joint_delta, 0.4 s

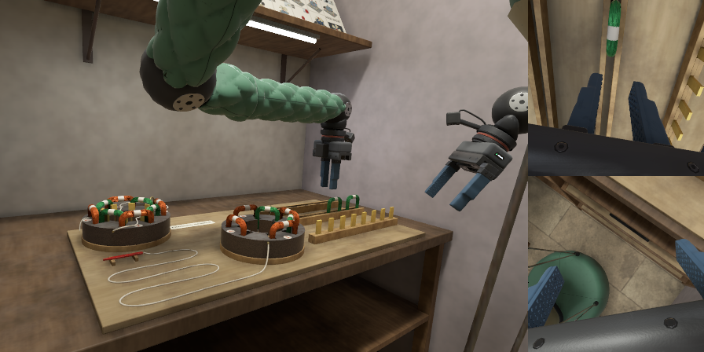R joints -24 22 -3 141 41 -86 -35, 414 -194 994, 27 47 -84, 86 -51 -1, 110. L joints 57 11 -79 84 57 -90 -16, 733 -147 961, -1 0 -100, -100 -8 1, 28. Torso joints 930. Base. Camera -12 406 1115, 89 -42 -15, -42 -91 6

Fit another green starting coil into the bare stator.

R500499498501497500501500 L495453506438481511551500 T501 B500500500
